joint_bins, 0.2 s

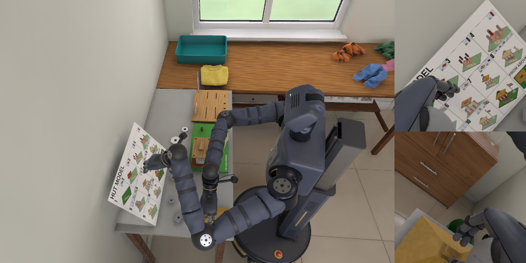R joints 82 -18 -88 80 87 -57 -9, 318 302 90, 0 0 -100, -24 97 0, 24, tips 15 27 124, 24 67 125, 6 66 125, -10 40 66, -21 39 60. L joints 77 47 -48 105 60 -98 44, 574 242 243, 0 0 -100, -100 0 0, 96, tips 15 12 123, 21 -106 124, 4 -106 125, -13 -107 122, -28 -104 102. Torso joints 571. Base. Camera 201 717 1187, 24 -59 -77, -94 -33 -4

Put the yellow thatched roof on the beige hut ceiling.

125 128 126 127 126 130 127 65 128 128 128 128 128 128 128 128 128 128 128 128 128 128 128 128 128 128 128 128 128 128 255 128 128 128 128 128 128 128 128 128 128 128 128 128 128 128 128 128 128 128
